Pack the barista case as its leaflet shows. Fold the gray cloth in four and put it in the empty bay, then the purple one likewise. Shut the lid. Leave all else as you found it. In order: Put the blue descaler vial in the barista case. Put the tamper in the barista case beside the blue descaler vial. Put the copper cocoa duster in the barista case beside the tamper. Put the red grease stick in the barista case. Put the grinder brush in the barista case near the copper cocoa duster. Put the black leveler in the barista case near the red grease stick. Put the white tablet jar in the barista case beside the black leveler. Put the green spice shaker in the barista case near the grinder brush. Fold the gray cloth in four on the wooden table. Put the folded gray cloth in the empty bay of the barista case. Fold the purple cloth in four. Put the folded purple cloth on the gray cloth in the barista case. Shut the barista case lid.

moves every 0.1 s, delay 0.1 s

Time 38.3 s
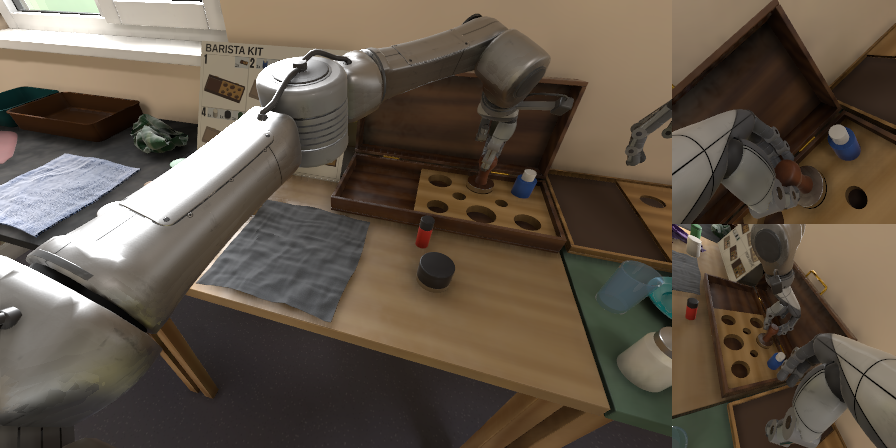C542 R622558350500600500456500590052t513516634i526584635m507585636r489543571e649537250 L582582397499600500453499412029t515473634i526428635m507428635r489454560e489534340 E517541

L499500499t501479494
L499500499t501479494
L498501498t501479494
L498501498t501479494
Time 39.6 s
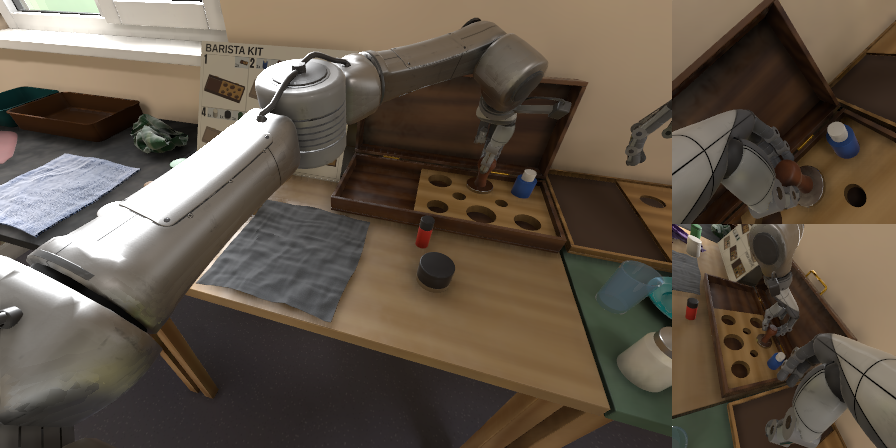C542 R622558350500600500456500590052t513516634i526584635m507585636r489543571e649537250 L582583397499600500453499412029t515473634i526428635m507428635r489454560e489534340 E517541

L497497499t501479494m499510496
Lt501479494
Lt501479494
L498499499t501479494
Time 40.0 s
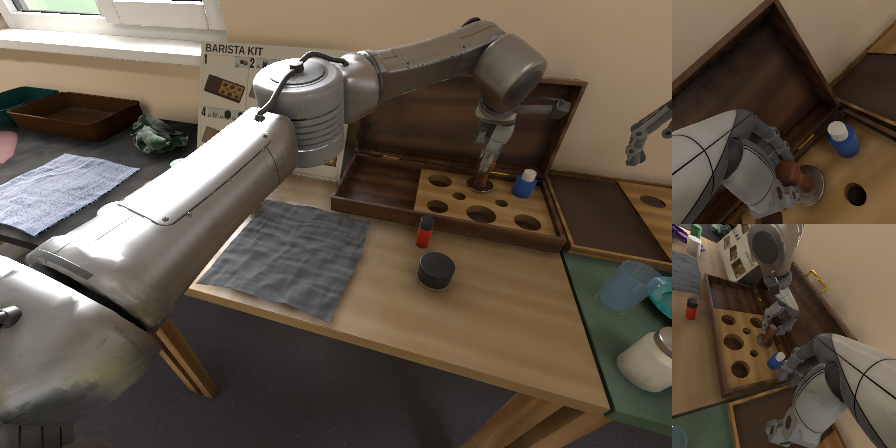C542 R622558350500600500456500590052t513516634i526584635m507585636r489543571e649537250 L582583397499600500453500412029t515473634i526428635m506428635r489454560e488534341 E517541

L498500499t501479494
L498501499t501479494
L499502499t501479494
L499503499t501479494
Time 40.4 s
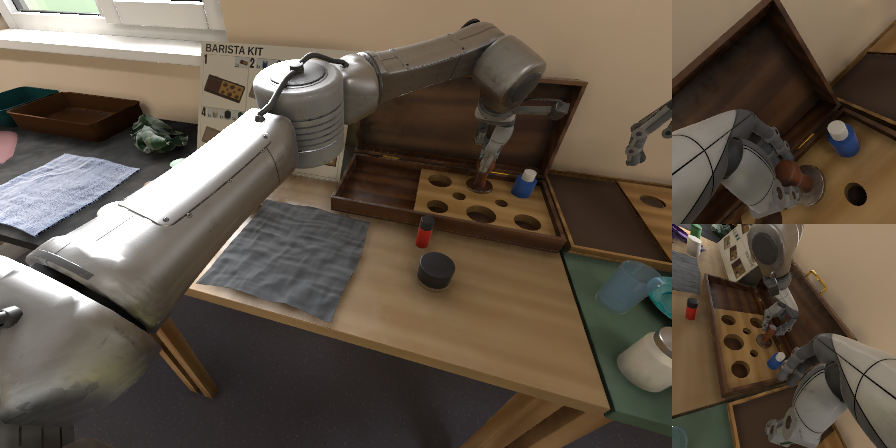C542 R622558350500600500456500590052t513516634i526584635m507585636r489543571e649537250 L581584397499600500453500412029t515473634i526428635m506428635r489454560e488534341 E517541

L499503499t501479494
L499502499t501479494
L499502499t501479494
L499501499t501479494
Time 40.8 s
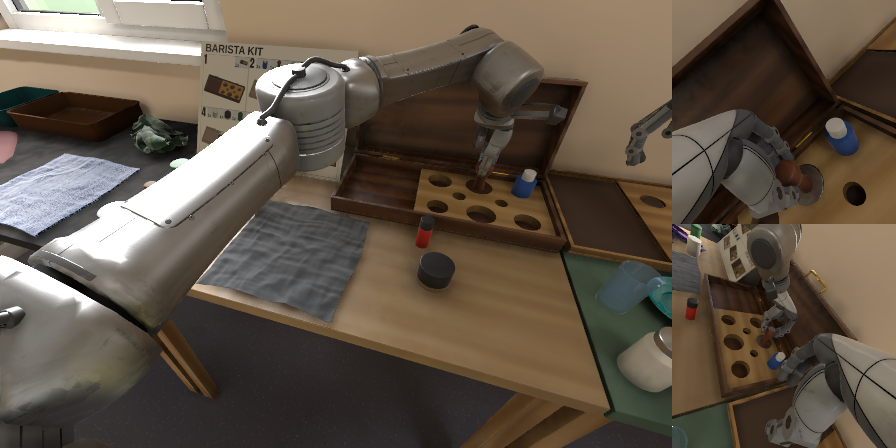C542 R622558350500600500456500590052t513516634i526584635m507585636r489543571e649537250 L582586397499600500453499412029t515473634i526428635m506428635r489454560e489536341 E517541

Lt501479494m500509497
Lt501479494
Lt501479494
Lt501479494
L498500498t500487497i499507498m500506498
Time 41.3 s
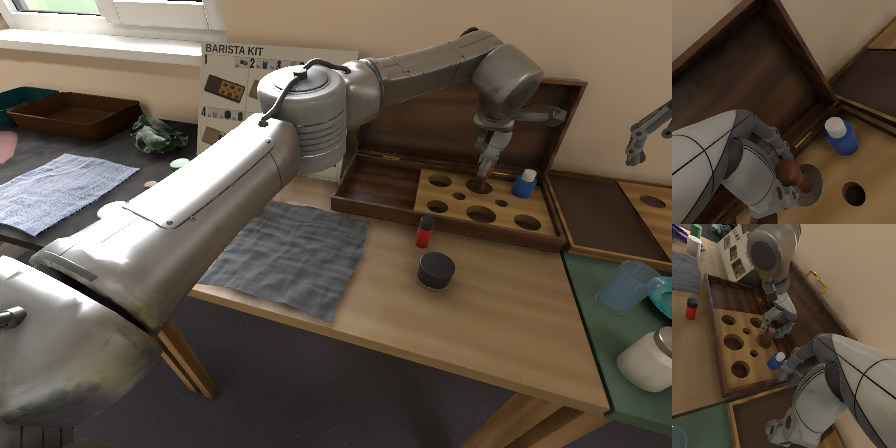C542 R622558350500600500456500590052t513516634i526584635m507585636r489543571e649537250 L582587397499600500453499412029t515473634i526428635m506428635r489454560e489536341 E517541

Lt500498500i500501500m500501500
Lt500501500i500499500m500499500
hold
Lt500501500i500499500m500499500
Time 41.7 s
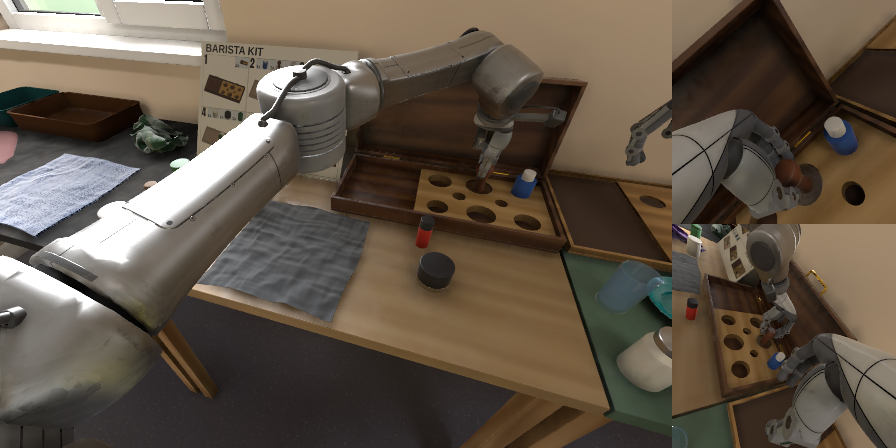C542 R622558350500600500456500590052t513516634i526584635m507585636r489543571e649537251 L582587397499600500453500412032t514474634i526426636m506426635r489454560e489536341 E517541

Lt500501500
Lt499504500i500497500m500496500
Lt499507500i499491500m500492500r500502504
Li499491500m500492500r500503507
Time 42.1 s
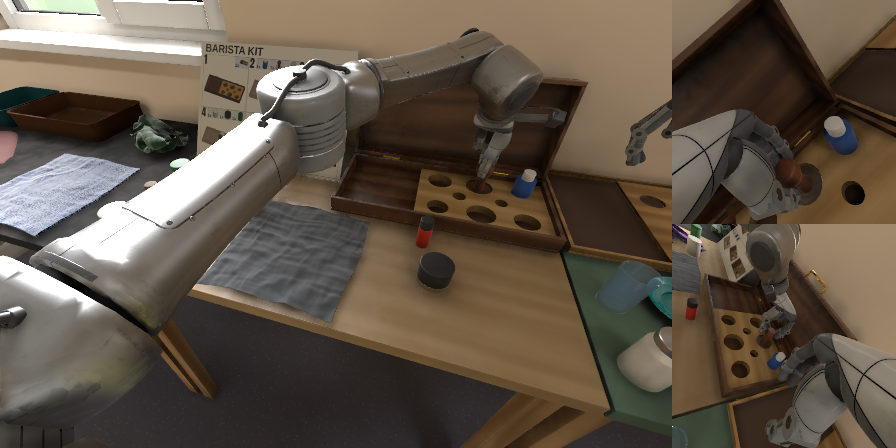C542 R622558350500600500456500590052t513516634i526584635m507585636r489543571e649537251 L582587397499600500453499412038t514477634i526423636m506423635r489454560e489536341 E517541

Li499495500r500503507
Li500499500r500501506
Lt500501500r500500504
Lr500499503
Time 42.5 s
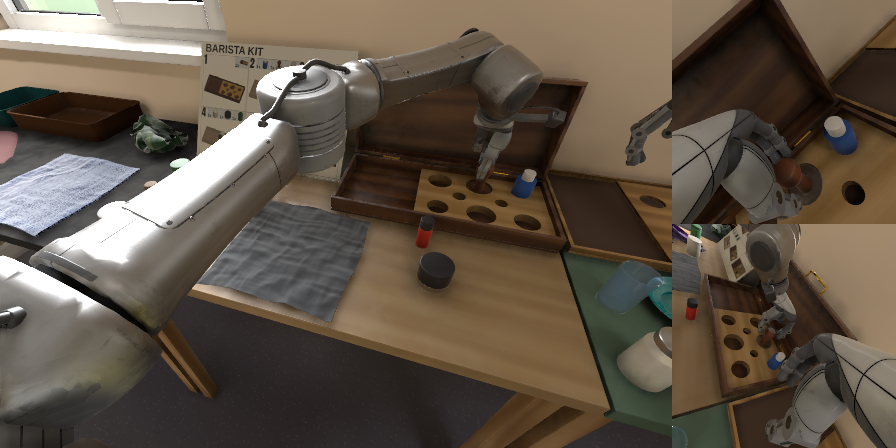C542 R622558350500600500456500590052t513516634i526584635m507585636r489543571e649537251 L582587397499600500453499412049t513482634i526416636m506417635r489457569e489536341 E517541

Lr500500502
Lr500500501
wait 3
L499497499
L499494499
L498489499
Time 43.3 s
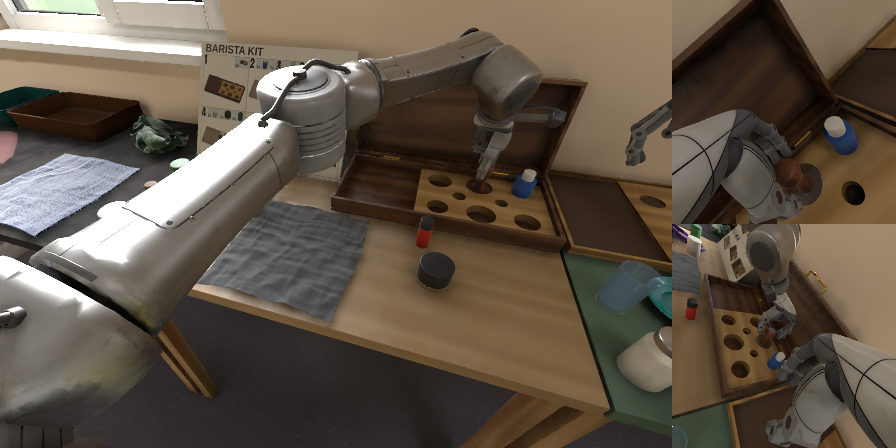C542 R622558350500600500456500590052t513516634i526584635m507585636r489543571e649537251 L582587397499600500453499412049t513482634i526416636m506417635r489457571e489536341 E517541

L498483499
L498475499
L498468499
L495466498
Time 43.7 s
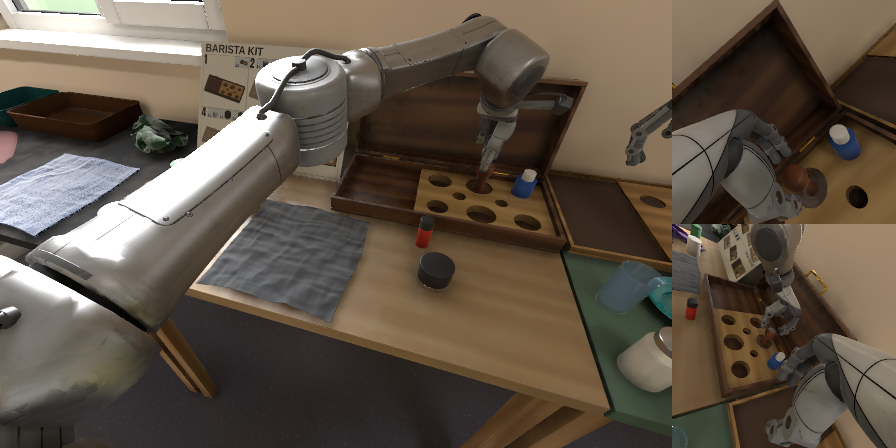C542 R622558350500600500456500590052t513516634i526584635m507585636r489543571e649537250 L582580397499600500453499412049t513482634i526416636m506417635r489457571e489533340 E517541

L490468497
L481474496500498500500t500501500i500499500m500499500
L469482494500497500500
L457490492500496500500t500501500m500498500
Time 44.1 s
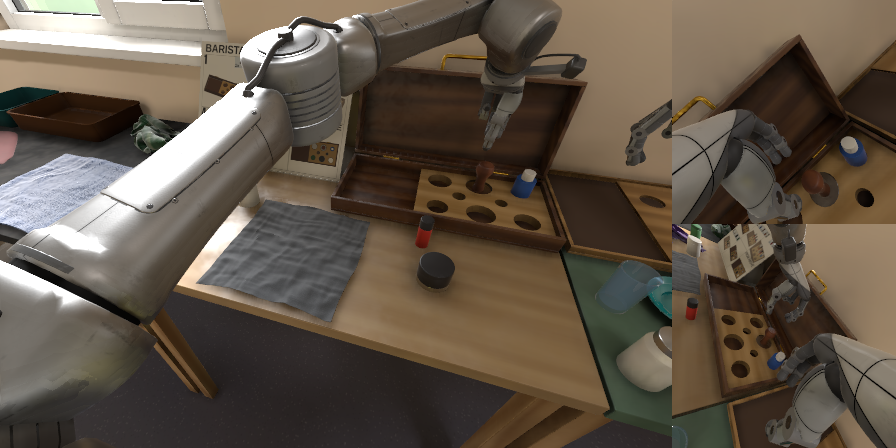C542 R622558350500600500456500590052t513516634i526584635m507585636r489543571e648537251 L578568397499600500453500411050t513482634i526416636m506416635r489457571e486525340 E517541

L449496490499495500500t500501500i500499500
L445499489499495500500t500502500i500499500
L444499489499495500500i500499500
L445499489499495501500i500498500m500499500
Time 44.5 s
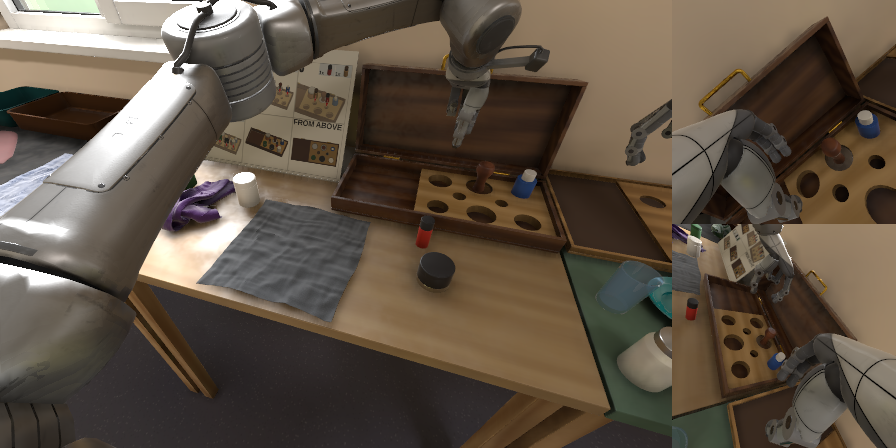C542 R622558350500600500456500590052t513516634i526584635m507585636r489543571e649537250 L559565393500600501459501409053t513483634i526415636m507414635r489457571e464521346 E517541

L445500490499494501500t500501500
L444500490499494501500t500501500m500498500
L444500490499495501500t500501500i500499500
L444499489499495501500t500502500i500499500
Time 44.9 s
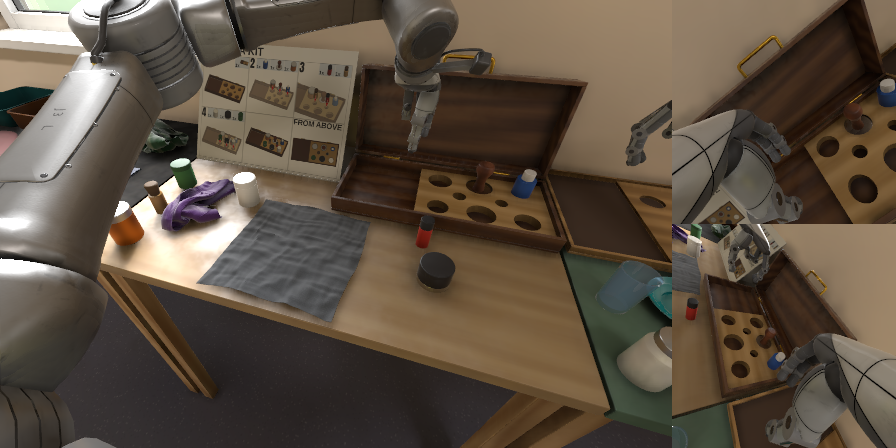C542 R622558350500600500456500590052t513516634i526584635m507585636r489543571e649537250 L536565389500600501467501406055t513485634i526413636m507413635r489457571e441518347 E517541

L444499489499495500500i500499500
L444500489499494500500i500498500m500499500
L444500489499494501500t500501500
L444499489499495501500t500501500m500498500
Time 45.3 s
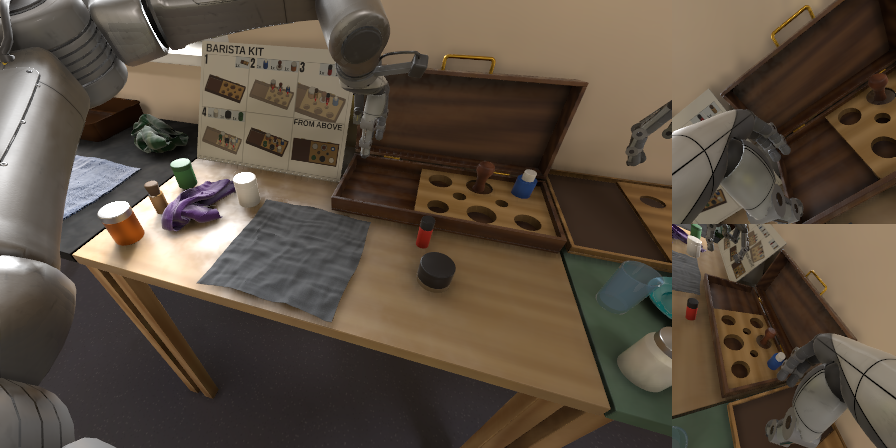C542 R622558350500600500456500590052t513516634i526584635m507585636r489543571e649537250 L513565384501600501474501403058t513486634i526412636m507412635r489457571e420517343 E517541

L445499490499495501500t500501500
L445500490499494501500t500502500i500499500m500498500
L444500490499494500500
L444499489499495500500i500498500
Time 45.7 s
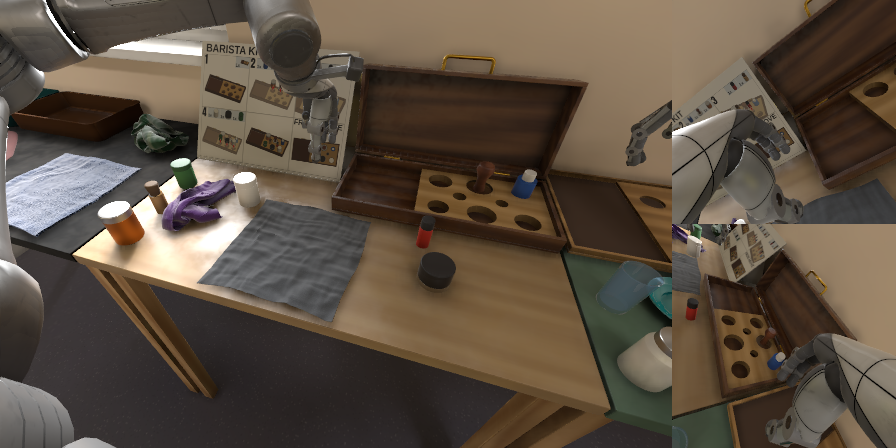C542 R622558350500600500456500590052t513516634i526584635m507585636r489543571e649538251 L491565380500600500482500402061t512488634i526411636m507410635r489457571e401517334 E517541

L445499489499495501500t500501500m500499500
L446499489500495501500t500502500m500499500
L446500490500494500500i500499500m500499500
L445499490499494500500i500499500m500498500
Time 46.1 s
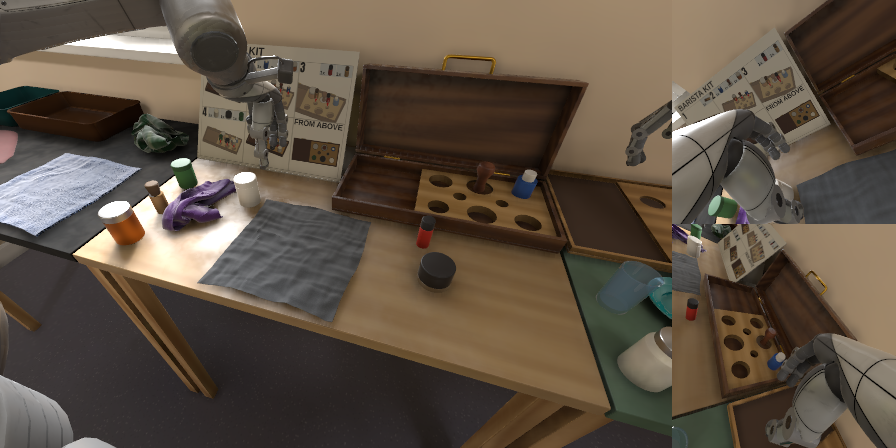C542 R622558350500600500456500590052t513516634i526584635m507585636r489543571e649538251 L467565376500600500490500401064t512489634i526409636m507409635r489457571e382518320 E517541

L445499489499495501500i500499500m500499500
L446499489500495501500t500501500i500498500m500498500
L446499489500494500500m500499500
L446499490500494500500t500502500m500499500
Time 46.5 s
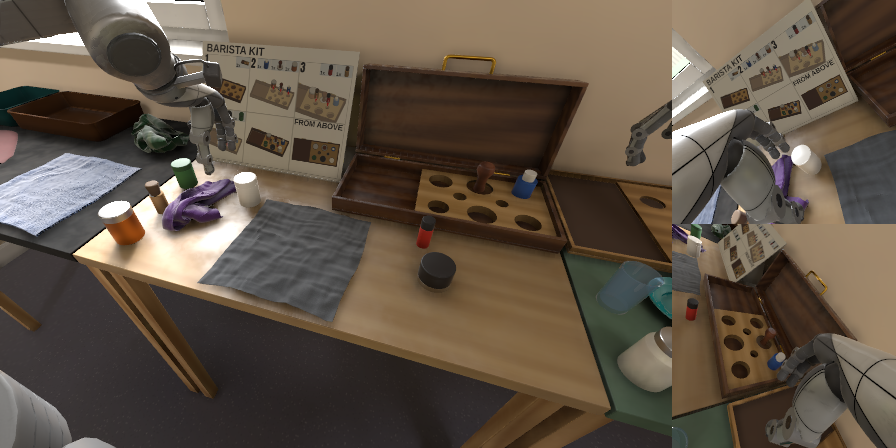C542 R622558350500600500456500590052t513516634i526584635m507585636r489543571e649538251 L445565372500600500498500400067t512490634i526408636m507407635r489457571e368518302 E517541

L446499489500495500500m500499500
L446499489500495501500t500502500i500499500
L446499489499495501500m500499500
L448500490499495500500i500498500m500498500
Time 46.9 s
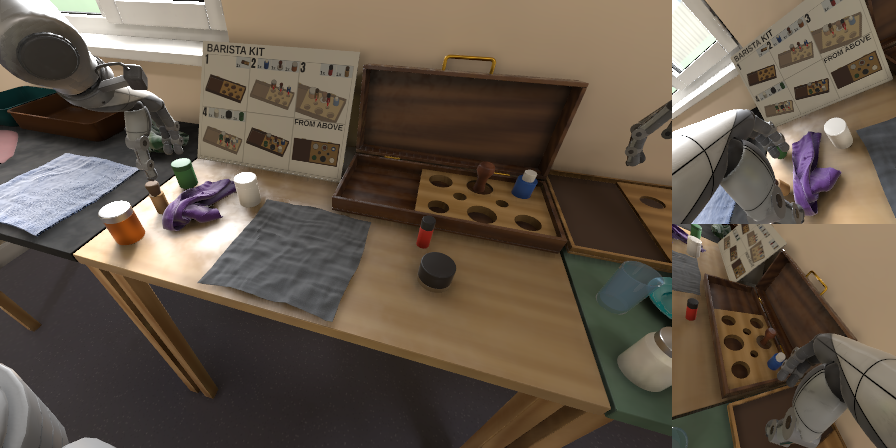C542 R623558350500600500456500590052t513516634i526584635m507585636r489543571e649538251 L422565367500600500506500400070t512492634i526406636m507406635r489457571e360517281 E517541

L451500491500495500500t500501500e493502466
L458503491500495500500
L469507493
L479512495500498501500
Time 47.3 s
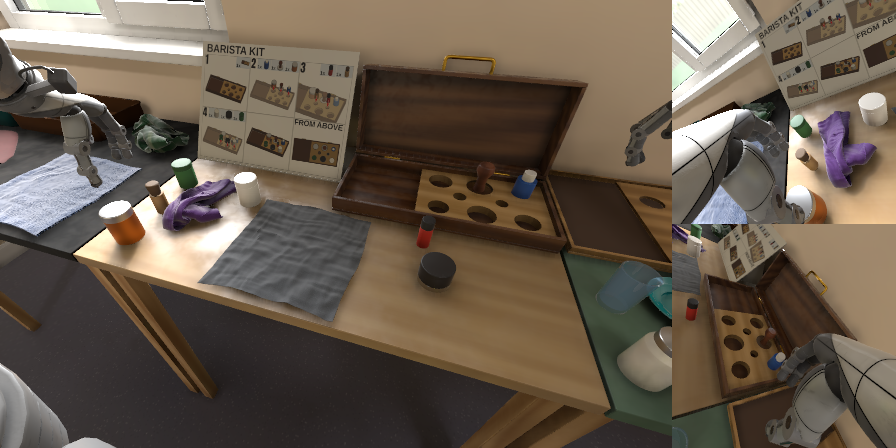C542 R623558351500600500456500590052t513516634i526584635m507585636r489543571e649538251 L401566364500600500513500401072t511493634i526405636m507404635r489457571e357518265 E517541

L487517497
L492521498500499500500
L496524498
L499527498
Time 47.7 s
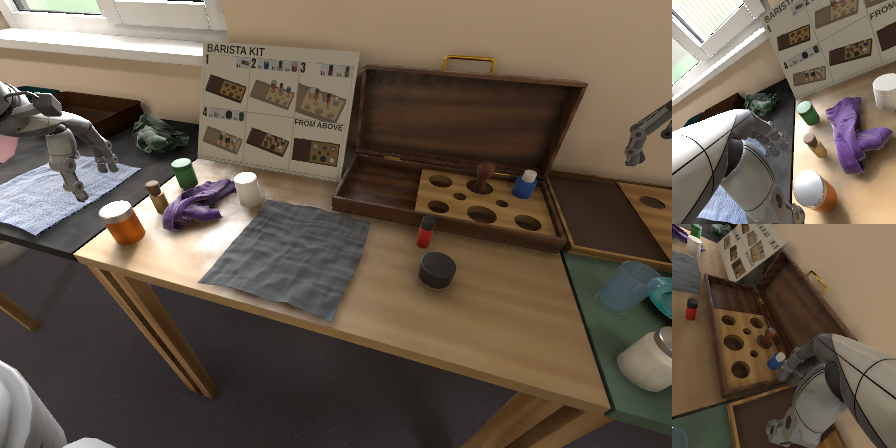C542 R623558351500600500456500590052t513516634i526584635m507585636r489543571e649538251 L394573363500600500515500401073t511493634i526405636m507404635r489457571e356517261 E517541

L501527499
L500527499
L500525499
L500521499
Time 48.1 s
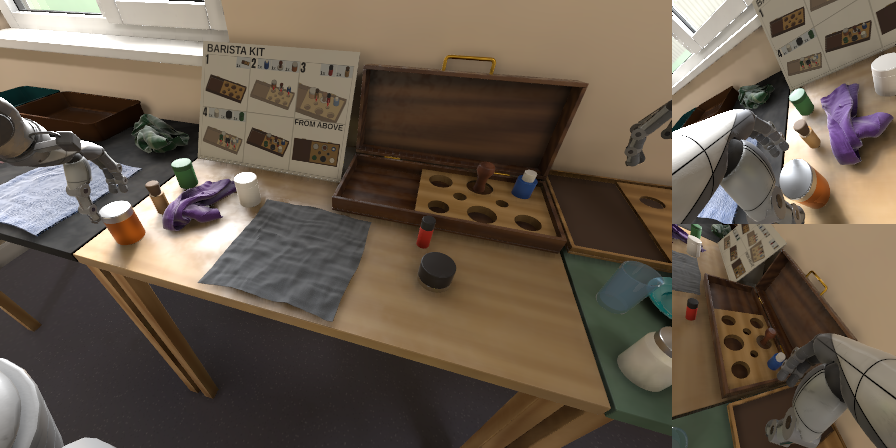C542 R623558351500600500456500590052t513516634i526584635m507585636r489543571e649538251 L394585362500600499515500401073t511493634i526405636m507404635r489457571e357517262 E517541

L500514499
L500507499
L500502499
hold
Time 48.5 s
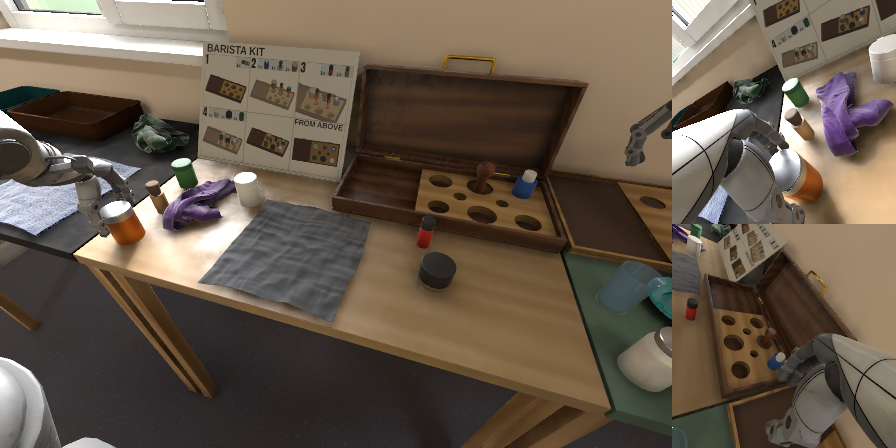C542 R623558351500600500456500590052t513516634i526584635m507585636r489543571e649538251 L394592362500600500515500401073t511493634i526405636m507404635r489457571e357517264 E517541

hold
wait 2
L501499499
L502499500
hold
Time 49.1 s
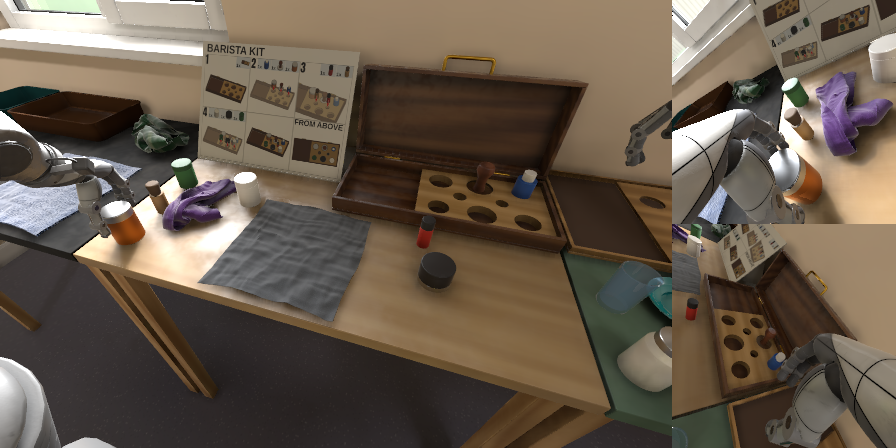C542 R623558351500600500456500590052t513516634i526584635m507585636r489543571e649538251 L394592362500600500515500401073t511493634i526405636m507404635r489457571e357517264 E517541

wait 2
Lt500497500i500502500m500503500
Lt501495500i500504500m500505500
Li500504500m500505500
Lt501496500i500505500m500505500
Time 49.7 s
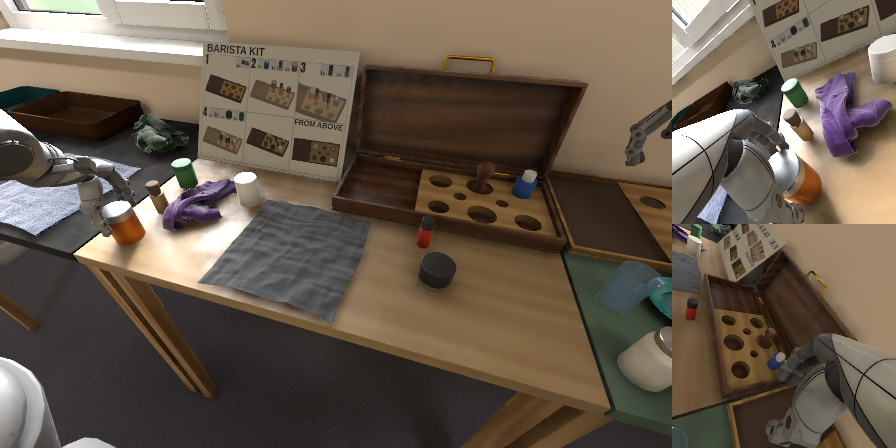C542 R623558351500600500456500590052t513516634i526584635m507585636r489543571e649538251 L395592363500600500515500401068t512491634i526407636m507407635r489457571e357517265 E517541

Lt501496500i500505500m500505500
Lt501496500i500505500m500505500
Lt501496500i500505500m500505500
Lt501496500i500505500m500505500
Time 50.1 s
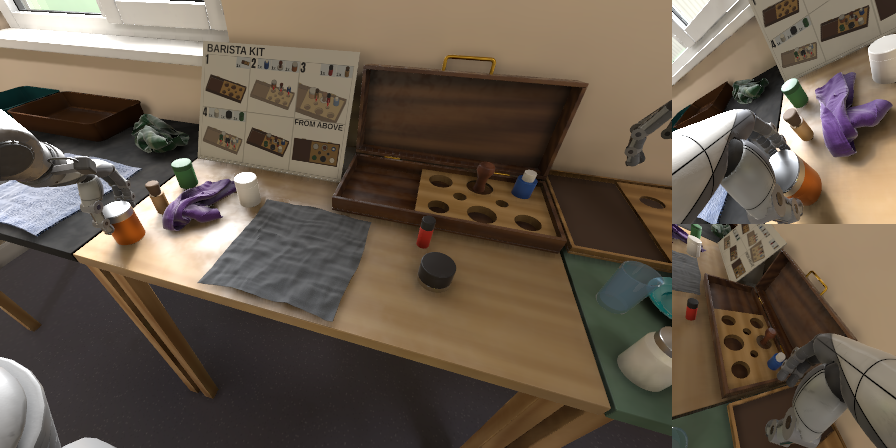C542 R623558351500600500456500590052t513516634i526584635m507585636r489543571e649538251 L395592363500600500515500401056t513486634i526413636m507414635r489457571e357517265 E517541

Lt501496500i500505500m500505500
Lt500501500i500505500m500505500
Lt500498500i500502500m500501500
Lt501487498i499505499m500504498r500500498
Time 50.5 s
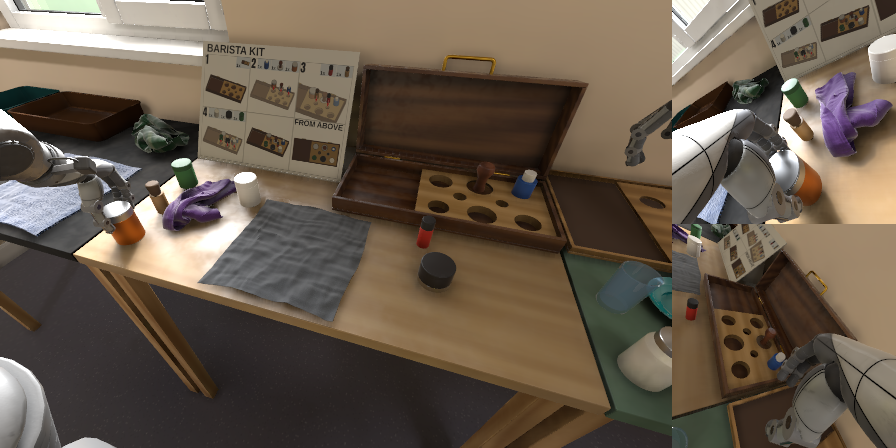C542 R623558351500600500456500590052t513516634i526584635m507585636r489543571e649538251 L394592363500600500515500401050t513484634i526418636m507418636r489457571e357517265 E517541

Lt502477496i499508498m500508497r500500497
Lt502476496i499510498m500510497r500500497
Lt502476496i499512498m500512497r500500497
Lt502477496r500500497
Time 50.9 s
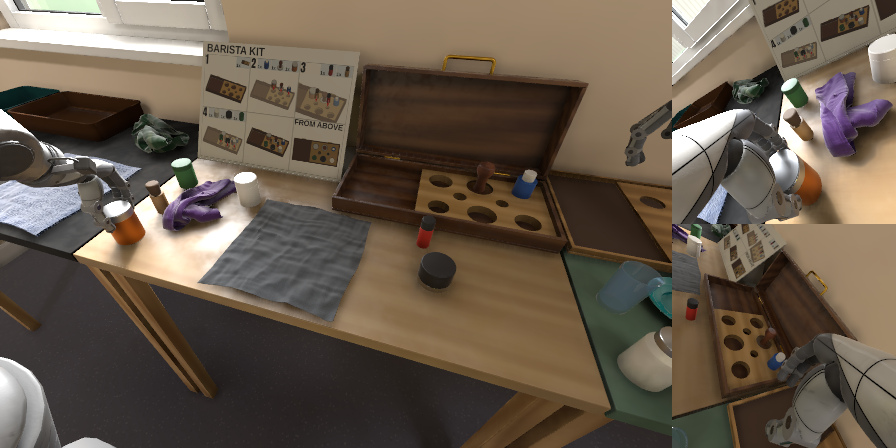C542 R623558351500600500456500590052t513516634i526584635m507585636r489543571e649538251 L395592363500600500515500401047t513481634i526418635m507419635r489457568e357517265 E517541

Lt502477495r500500497
Lt502477495r500499497
Lt502477495r500499497
L500497499t502477495r500499497
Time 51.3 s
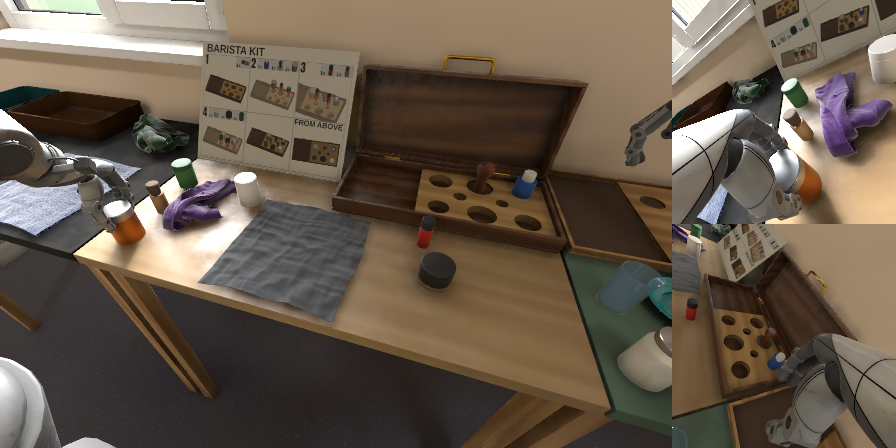C542 R623558351500600500456500590052t513516634i526584635m507585636r489543571e649538251 L394592363500600500515500401046t513481634i526419635m507419635r489456565e357517265 E517541

L500494499t502477495r500499497
L500489499t502477495
L500483499t502477495r500499499e498504497
L500475499t502477495r500499499
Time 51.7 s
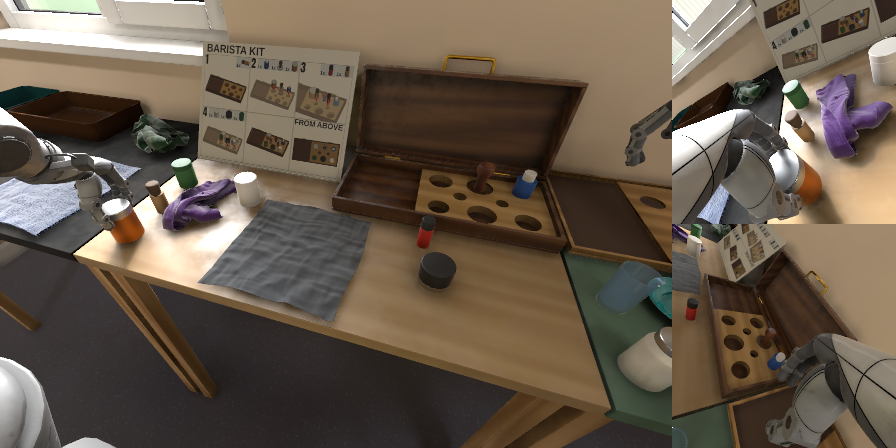C542 R623558351500600500456500590052t513516634i526584635m507585636r489543571e649538251 L395590363500600500515500401046t513481634i526419635m507419635r489455561e357517264 E517541

L500467499t502477495
L502462499t502477495
L506458500t502477495
L512460502500501500500t502477495
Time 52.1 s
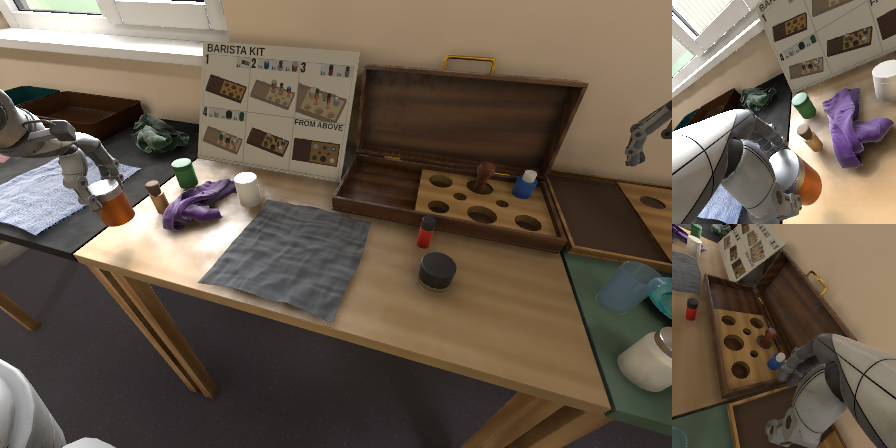C542 R623558351501600500456500590052t513516634i526584635m507585636r489543571e649538251 L395577363500600500515500401046t513481634i526419635m507419635r489454560e356518262 E517541

L524470505500502500500t502477495
L537481508500504500500t502477495
L546491511500505500500t502477495
L551497512500505500500t502477495
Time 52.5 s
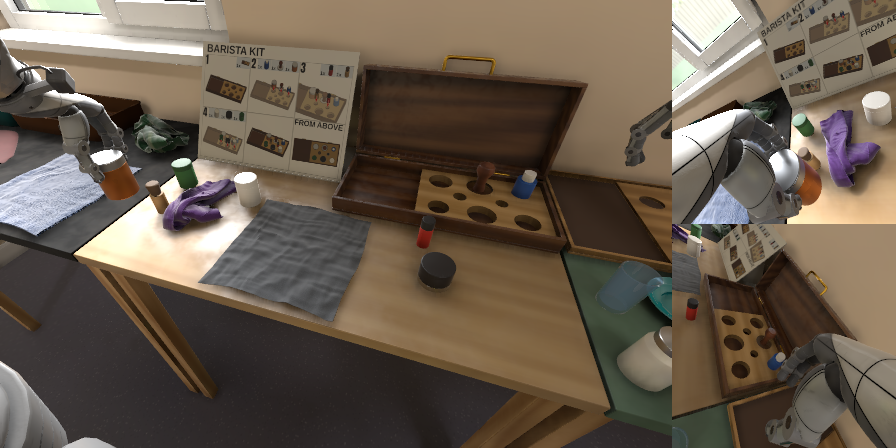C542 R623558351501600500456500590052t513516634i526584635m507585636r489543571e650538251 L404565365500600500512500401046t513481634i526419635m507419635r489454560e357517268 E517541

L554500512500505500500t502477495
L554499512500506500500t502477495
L554499512500506500500t502477495
L553499512501506500500t502477495e522500548
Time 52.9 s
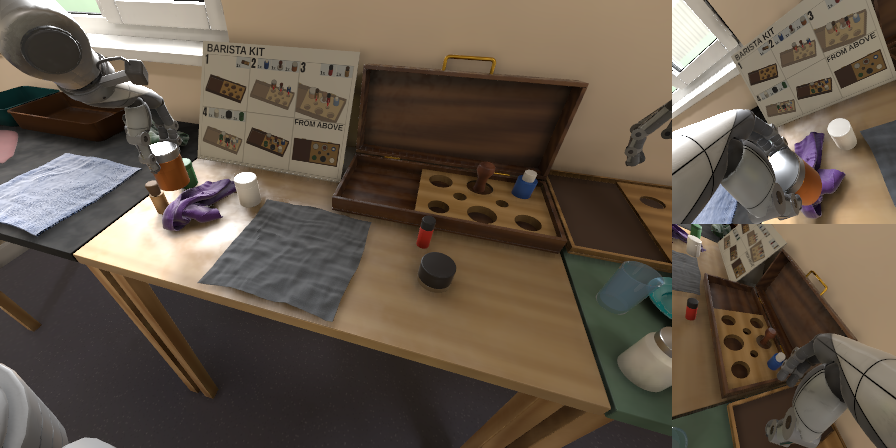C542 R623558351501600500456500590052t513516634i526584635m507585636r489543571e649538251 L426564371500600499504499400046t513481634i526419635m507419635r489454560e362518288 E517541

L553499511501506500500t502477495
L553498511501505500500t502477495
L553499512500505499500t502477495
L553499512500506499500t502477495
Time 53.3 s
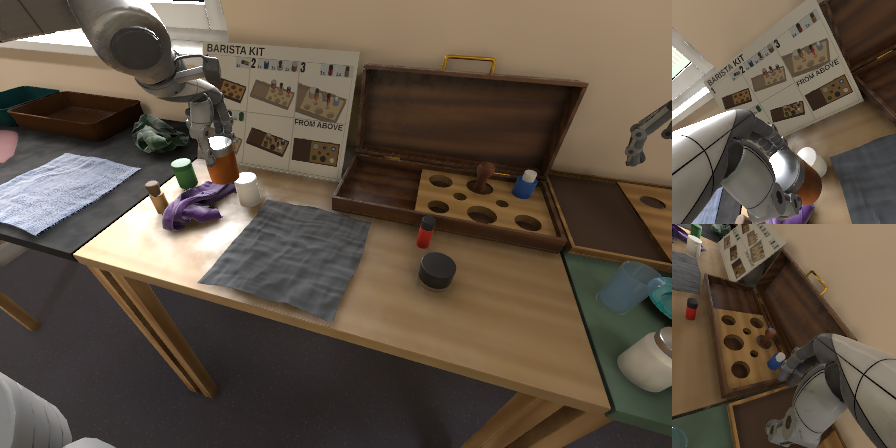C542 R622558350501600500456500590052t513516634i526584635m507585636r489543571e649538251 L449564376499600500496500400046t513481634i526419635m507419635r489454560e372518307 E517541

L553499512500506500500t502477495
L553499512501505500500t502477495
L553499512501505499500t502477495e541499534
L552499512501506499500t502477495
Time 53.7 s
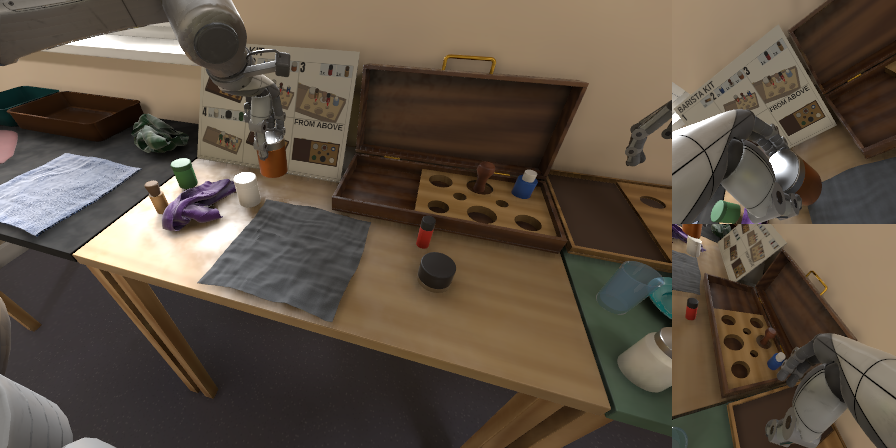C542 R622558350501600500456500590052t513516634i526584635m507585636r489543571e649537251 L472564382499600499488499401046t513481634i526419635m507419635r489454560e387519325 E517541

L552498512501506500500t502477495
L552499512500506500500t502477495
L552499512500506499500t502477495
L552500512501505499500t502477495
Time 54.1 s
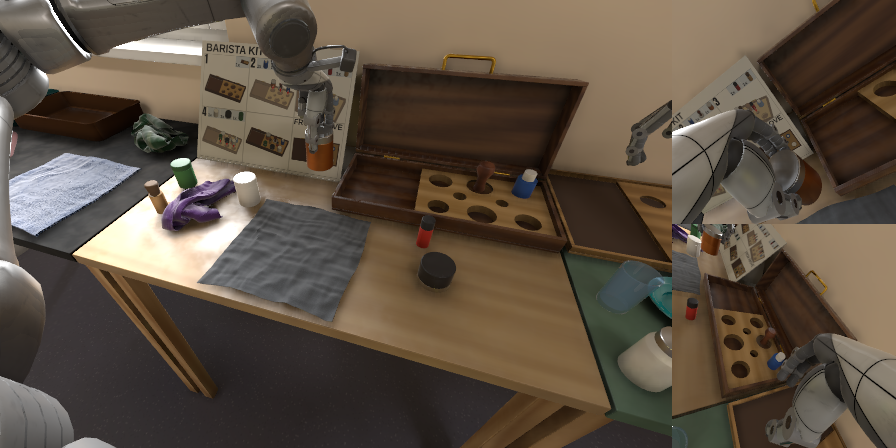C542 R622558350501600500456500590052t513516634i526584635m507585636r489543571e649537251 L494564387499600499479499402046t513481634i526419635m507419635r489454560e405518337 E517541

L552499512501505499500t502477495
L552499512501506499500t502477495
L552499512501506499500t502477495
L551499513501505500500t502477495
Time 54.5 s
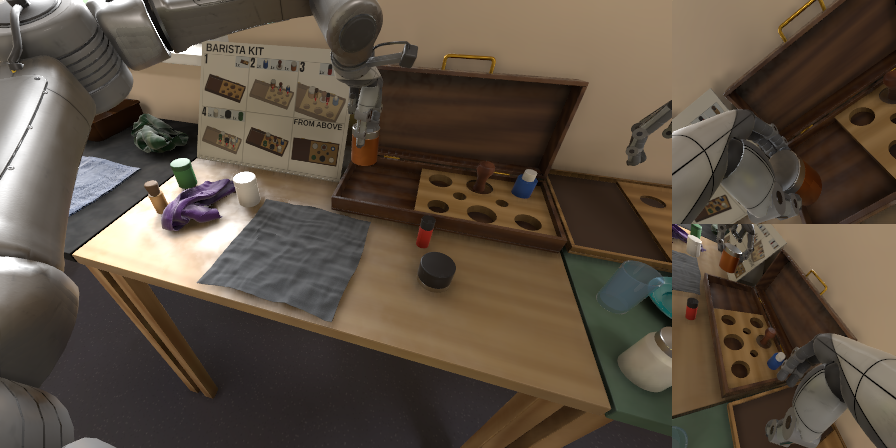C542 R622558350500600500456500590052t513516634i526584635m507585636r489543571e649537250 L517564393499600499472499404046t513481634i526419635m507419635r489454560e425520345 E517541

L551499513501505500500t502477495
L551499513501506499500t502477495
L551499513501506499500t502477495
L547499512501505499500t502477495i498513498
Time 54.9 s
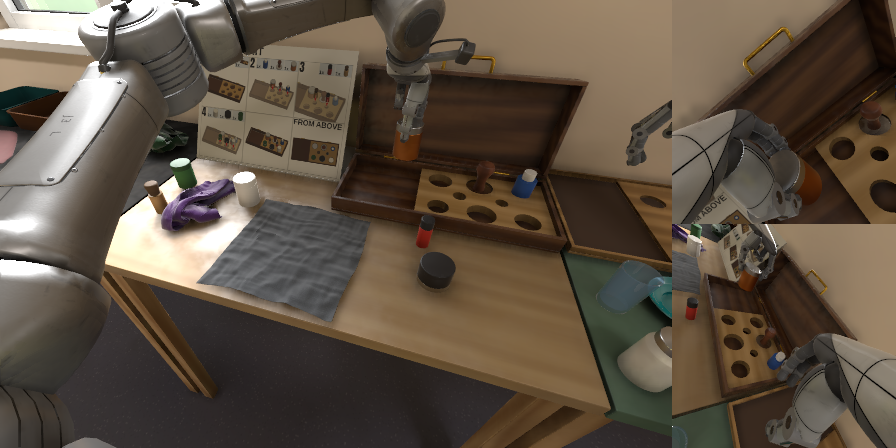C542 R622558350500600500456500590052t513516634i526584635m507585636r489543571e649537250 L539565398498600499464498407046t513481634i526419635m507419635r489454560e447521348 E517541

L541501510501504499500t502477495
L532504508501503499500t502477495
L521510506501502499500t502477495
L510515504502502499500t502477495
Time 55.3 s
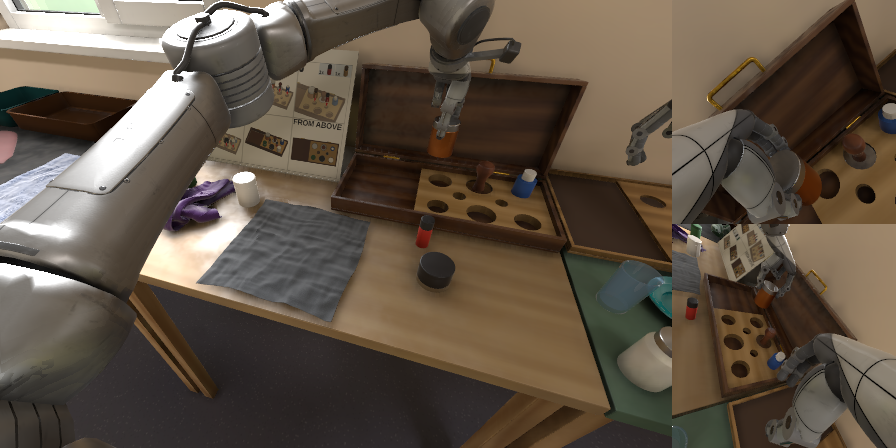C542 R622558350500600500456500590052t513516634i526584635m507585636r489543571e649537250 L558566403498600498458498409046t513481634i526419636m507419635r489454560e467524346 E517541

L503521502t502477495
L499524501t502476495
L498523500500500499500t502476495
L498519499t502477495
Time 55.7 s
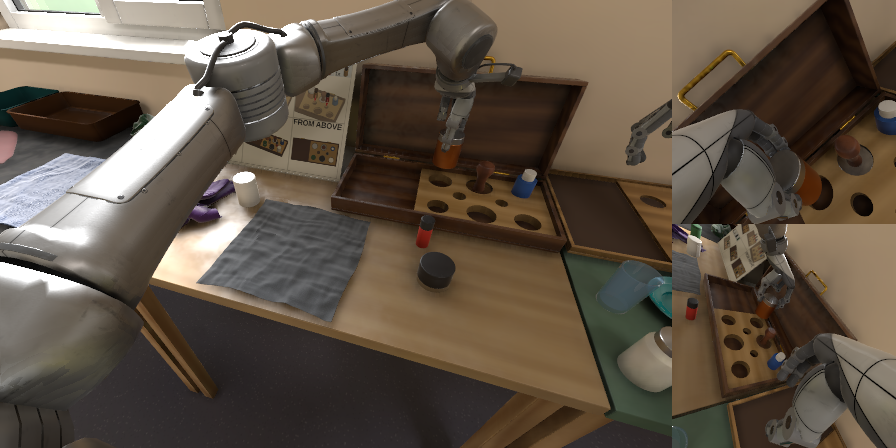C542 R622558350500600500456500590052t513516634i526584635m507585636r489543571e649537250 L561575404499600500457499410046t513481634i526419636m507419635r489454560e470529347 E517541

L498515499t502477495
L499512499t502477495
L499509499t502476495
L499506499t502476495
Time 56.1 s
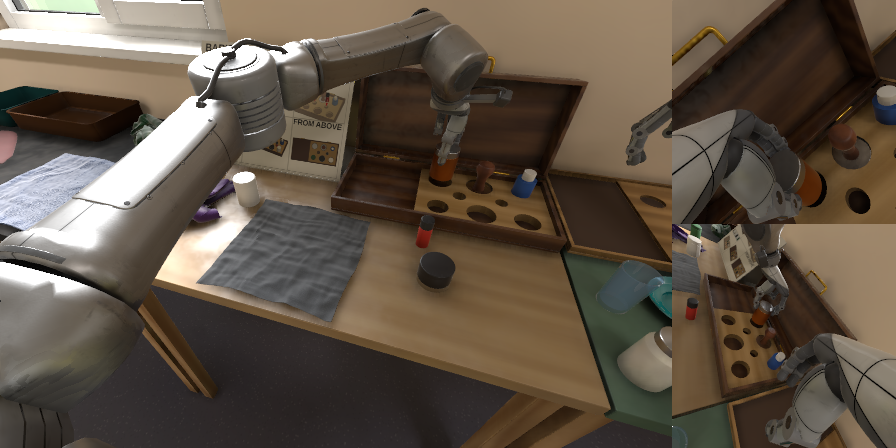C542 R622558350500600500456500590052t513516634i526584635m507585636r489543571e649537250 L561582404499600500456500410046t513481634i526419636m507419635r489454560e469533348 E517541

L498502499t502477495
Lt502477495
Lt502476495
Lt502476495
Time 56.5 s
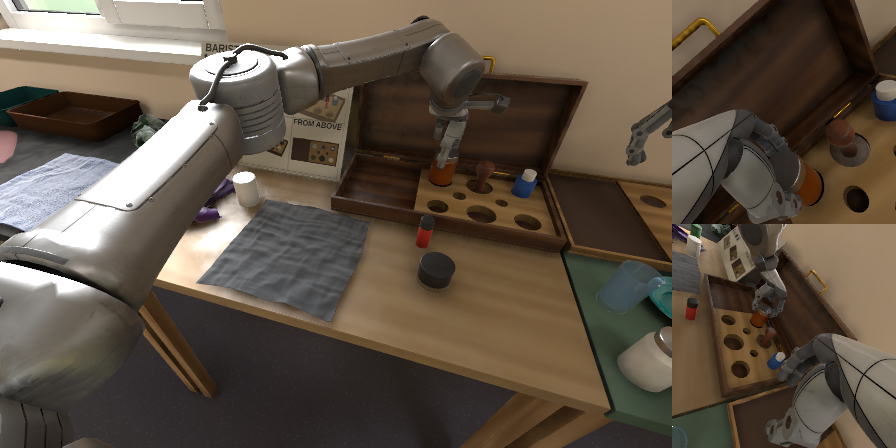C542 R622558350500600500456500590052t513516634i526584635m507585636r489543571e649537250 L561584404499600500456499410046t513481634i526419636m507419635r489454560e469534348 E517541

L499499499t502476495
Lt502477495
L498499499t502477495
Lt502476495
Lt502476495
Lt502476495
Lt502477495
Lt502477495
Lt502476495
L499499498t502476495
L500499498t502476495
Lt502477495
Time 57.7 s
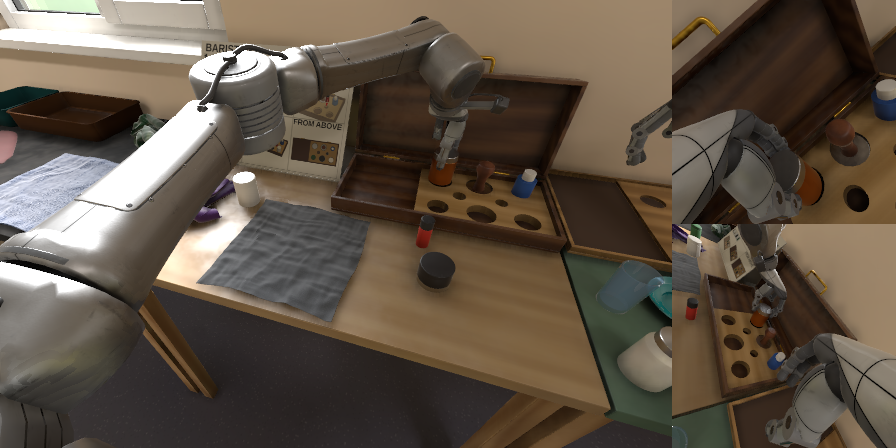C542 R622558350500600500456500590052t513516634i526584635m507585636r489543571e649537250 L561584404499600500456499410046t513481634i526419636m507419635r489454560e469534348 E517541

L500499499t502477495
Lt502476495
L499500499t502476495
L499501499t502476495
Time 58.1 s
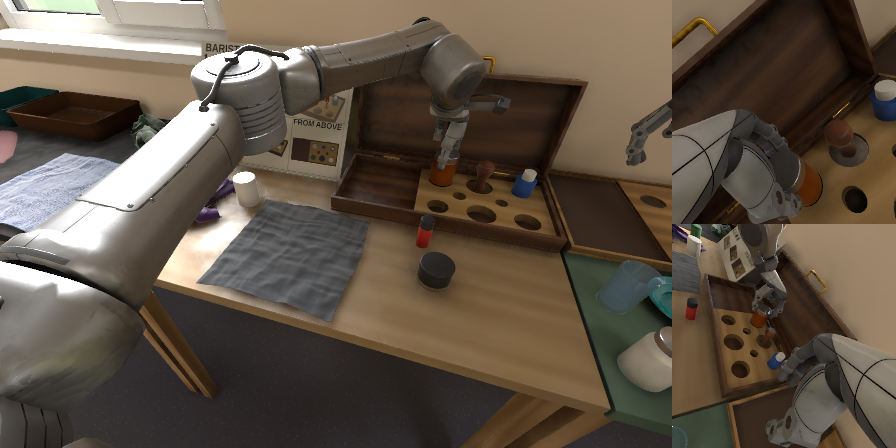C542 R622558350500600500456500590052t513516634i526584635m507585636r489543571e649537250 L561585404499600500456499410046t513481634i526419636m507419635r489454560e469534348 E517541

L499503499t502476495
L498503499t502476495
L498501499t502476495
Lt502476495
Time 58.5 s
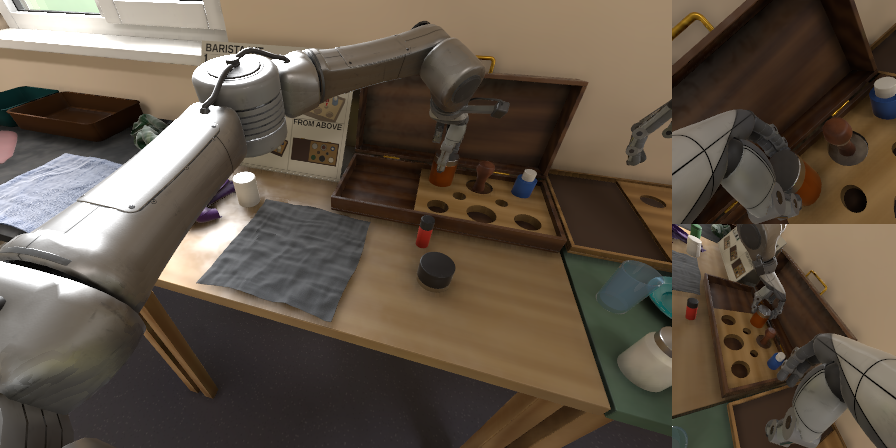C542 R622558350500600500456500590052t513516634i526584635m507585636r489543571e649537250 L561586404499600500456499410046t513481634i526419636m507419635r489454560e469535348 E517541

Lt502476495
Lt502476495m500511498
Lt502476495
Lt502477495
Lt502477495
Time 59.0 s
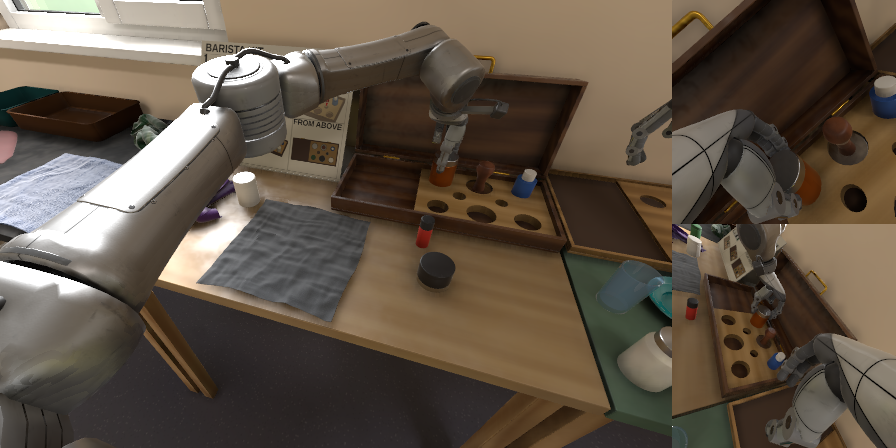C542 R622558350500600500456500590052t513516634i526584635m507585636r489543571e649537250 L561586404499600500456499410046t513481634i526419636m507419636r489454560e469535348 E517541

Lt502477495
Lt502477495
Lt502477495
Lt502477495
Lt502477495
Lt502477495
L498500499t502477495
L498502499t502477495
L499503499t502477495m499512497
L499503499t502477495
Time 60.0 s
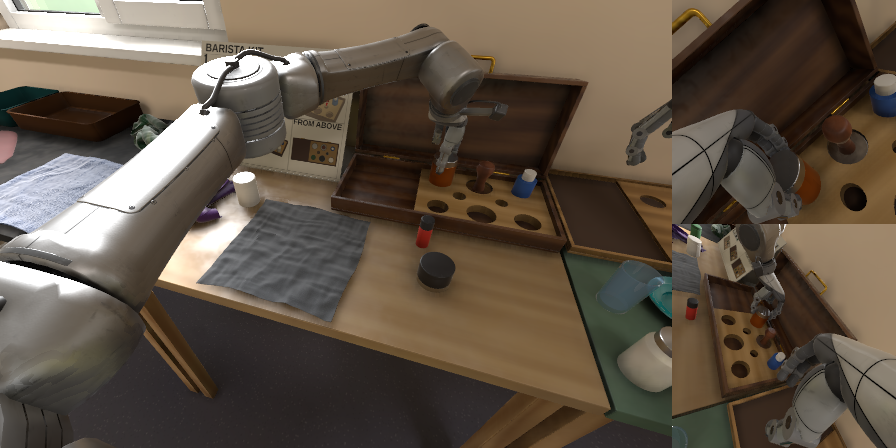C542 R622558350500600500456500590052t513516634i526584635m507585636r489543571e649537250 L561587404499600500456499410046t513481634i526419636m507419636r489454560e469535348 E517541

L499503499t502476495
L498503499t502476495m500511497
L499503499t502476495
L499502499t502476495
